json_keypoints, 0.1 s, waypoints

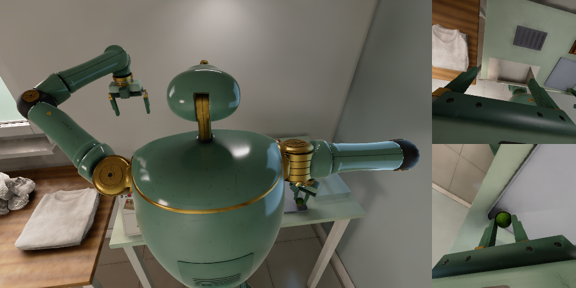R 218 -400 48, 0 0 -100, 67 74 0, 31. L 425 277 433, 0 0 -100, 0 -100 0, 110. Base. Camera -433 5 891, 79 -5 -61, -9 -100 -3
{"right": {"points": [217.8, -400.4, 168.5, 201.0, -419.2, 48.4, 235.2, -381.0, 48.6]}, "left": {"points": [424.8, 277.1, 553.0, 425.3, 211.8, 433.1, 425.2, 341.8, 432.9]}, "base": [0.0, 0.0, 0.000]}

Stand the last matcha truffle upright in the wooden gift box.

{"right": {"points": [222.0, -398.7, 200.2, 207.6, -416.7, 79.9, 239.5, -380.5, 80.4]}, "left": {"points": [425.4, 277.4, 553.4, 425.5, 212.3, 433.5, 425.3, 342.3, 433.4]}, "base": [0.0, -0.1, 0.000]}
